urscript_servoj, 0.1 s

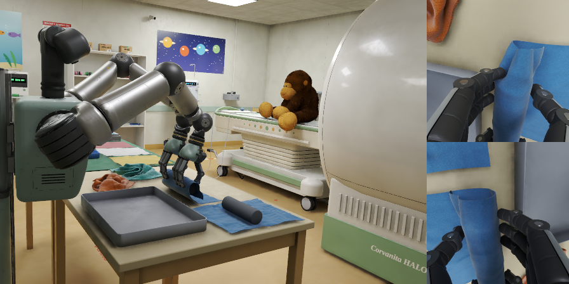R joints 123 -16 -130 68 -57 64 -13, 497 88 877, -30 -3 -95, -95 -13 30, 48, tips 0 -57 144, 23 8 148, 0 9 148, -23 9 148. L joints 135 24 -145 102 -56 50 -17, 480 219 877, -30 -4 -95, 95 12 -30, 49, tips 0 56 144, 23 1 146, 0 -11 148, -23 -11 148. Torso joints 572. Base. Camera 14 -1173 1233, 42 89 -15, 91 -42 5
servoj([2.1488, -0.2782, -2.2722, 1.1955, -1.0020, 1.1116, -0.2234]) # right
rq_move(158) # right
set_thumb([0.000, -0.057, 0.144]) # right
set_index([0.023, 0.008, 0.148]) # right
set_middle([0.000, 0.009, 0.148]) # right
set_ring([-0.023, 0.009, 0.148]) # right
servoj([2.3638, 0.4242, -2.5327, 1.7843, -0.9779, 0.8707, -0.3021]) # left
rq_move(155) # left
set_thumb([0.000, 0.056, 0.144]) # left
set_index([0.023, 0.001, 0.146]) # left
set_middle([0.000, -0.011, 0.148]) # left
set_ring([-0.023, -0.011, 0.148]) # left
set_torso([0.572])
set_base([0.000, 0.000, 0.0000])

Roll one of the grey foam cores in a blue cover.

servoj([2.1224, -0.3023, -2.3056, 1.1584, -0.9960, 1.1623, -0.2400]) # right
rq_move(188) # right
set_thumb([0.000, -0.046, 0.145]) # right
set_index([0.023, 0.003, 0.146]) # right
set_middle([0.000, 0.003, 0.146]) # right
set_ring([-0.023, 0.004, 0.146]) # right
servoj([2.3226, 0.4193, -2.5204, 1.7527, -1.0045, 0.8887, -0.3287]) # left
rq_move(185) # left
set_thumb([0.000, 0.045, 0.145]) # left
set_middle([0.000, -0.005, 0.146]) # left
set_ring([-0.023, -0.006, 0.146]) # left
set_base([0.000, 0.000, -0.0002])
